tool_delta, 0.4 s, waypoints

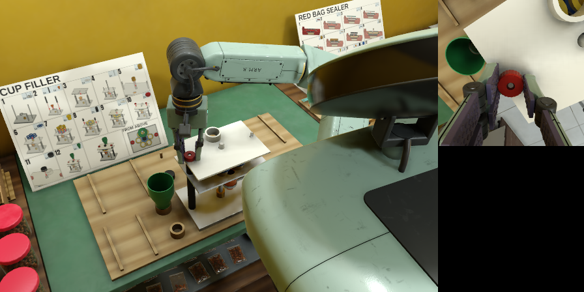R -59 640 682, 0 100 0, 100 0 -2, 25. Base. Camera 864, 1 67 74, 100 -2 0

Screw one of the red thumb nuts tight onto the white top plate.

R501499499500500599495 B500500500
